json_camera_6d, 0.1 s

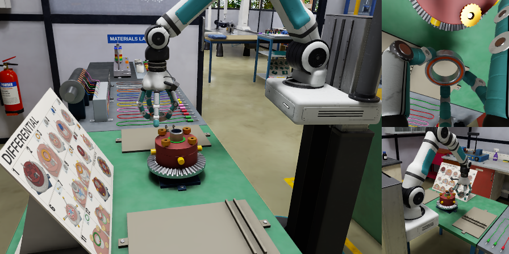R -111 -45 1049, -2 93 37, -96 -12 24, 56, tips 0 -36 146, 100 -32 140, 21 29 146, -22 30 147, -89 -29 145. Base. Camera 513, 2 -93 -37
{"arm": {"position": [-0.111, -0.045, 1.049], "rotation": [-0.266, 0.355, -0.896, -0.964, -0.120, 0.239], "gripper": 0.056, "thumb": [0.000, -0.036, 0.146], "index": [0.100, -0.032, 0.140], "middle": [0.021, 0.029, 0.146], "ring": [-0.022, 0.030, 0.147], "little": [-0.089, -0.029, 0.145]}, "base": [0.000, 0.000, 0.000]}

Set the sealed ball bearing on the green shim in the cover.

{"arm": {"position": [-0.083, -0.039, 1.003], "rotation": [-0.258, 0.350, -0.901, -0.966, -0.119, 0.230], "gripper": 0.042, "thumb": [0.000, -0.025, 0.142], "index": [0.100, -0.032, 0.141], "middle": [0.015, 0.020, 0.143], "ring": [-0.015, 0.020, 0.143], "little": [-0.090, -0.030, 0.145]}, "base": [0.000, 0.000, 0.000]}
